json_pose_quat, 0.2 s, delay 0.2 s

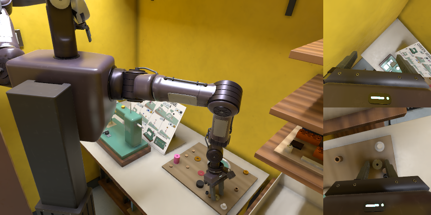R 76 -597 30, -22 -19 -96, -67 74 0, 42. L 602 213 554, 39 -1 -92, -1 -100 0, 110. Base. Camera -601 -372 822, 87 7 -48, 10 -99 6
{"right": {"position": [0.076, -0.597, 0.030], "rotation": [0.140, 0.353, -0.924, 0.052], "gripper": 0.042}, "left": {"position": [0.602, 0.213, 0.554], "rotation": [0.003, 0.980, -0.002, 0.198], "gripper": 0.110}, "base": [0.000, 0.000, 0.000]}

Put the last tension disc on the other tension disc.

{"right": {"position": [0.076, -0.597, 0.025], "rotation": [0.139, 0.353, -0.924, 0.052]}, "left": {"position": [0.601, 0.213, 0.554]}}
